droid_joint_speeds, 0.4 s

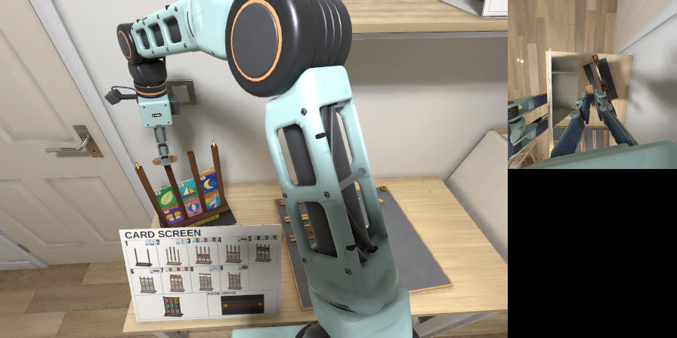R joints -18 35 24 77 -8 69 113, 490 341 384, -4 10 -99, 95 31 -1, 12. Torso joints 443. Base. Camera 0 131 830, 69 -4 -72, -5 -100 0

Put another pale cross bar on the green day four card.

[-0.13, 0.26, 0.09, -0.48, -0.11, 0.23, -0.01, 1.00, -0.002, 0.000, 0.000, 0.000]
